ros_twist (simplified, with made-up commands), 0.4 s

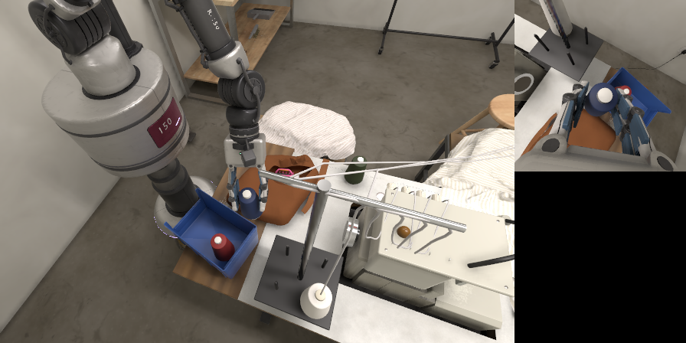R 502 -167 259, 16 -47 -87, -96 -29 -2, 51. Camera 667 -420 810, -26 50 -83, 93 36 -8

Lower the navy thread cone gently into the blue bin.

twist: {linear: {x: -0.228, y: -0.046, z: -0.017}, angular: {x: -0.13, y: 0.01, z: -0.68}}
gripper: {position: 0.042}
